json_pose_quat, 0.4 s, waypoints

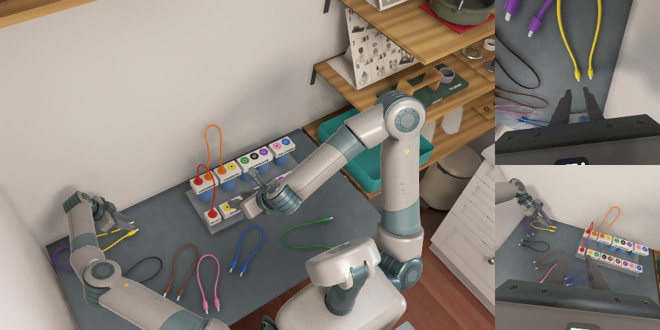R 479 18 403, 64 11 -76, 17 -99 0, 39. L 777 295 85, 1 -51 -86, 100 3 -1, 29. Base. Camera -180 450 1559, 51 -36 -78, -53 -84 3
{"right": {"position": [0.479, 0.018, 0.403], "rotation": [0.029, -0.935, -0.080, -0.343], "gripper": 0.039}, "left": {"position": [0.777, 0.295, 0.085], "rotation": [0.186, 0.673, 0.692, -0.185], "gripper": 0.029}, "base": [0.000, 0.000, 0.000]}

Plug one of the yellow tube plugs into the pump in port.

{"right": {"position": [0.480, 0.017, 0.403]}, "left": {"position": [0.783, 0.299, 0.017], "rotation": [0.187, 0.665, 0.701, -0.179]}}
